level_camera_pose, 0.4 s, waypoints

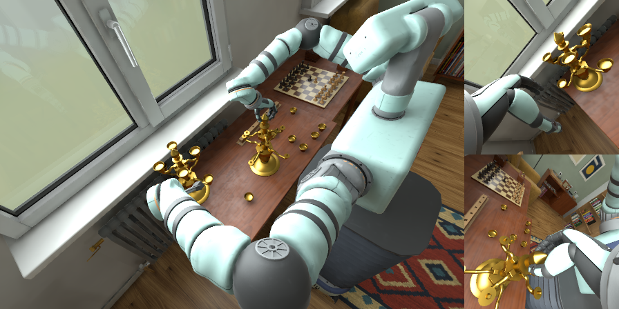R 60 604 635, -1 100 0, 93 1 37, 25, tips 13 20 105, 20 57 105, 6 57 105. L -250 595 289, 1 100 0, 76 0 -65, 70, tips 12 2 105, 20 -80 105, 5 -80 105. Base. Camera 909, -9 79 61, 99 11 0
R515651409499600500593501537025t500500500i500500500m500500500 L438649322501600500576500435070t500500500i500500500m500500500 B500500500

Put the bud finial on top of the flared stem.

R515652409499600500593501537010t501516495i499492498m500492497 L438649322501600500576500435071t500501500
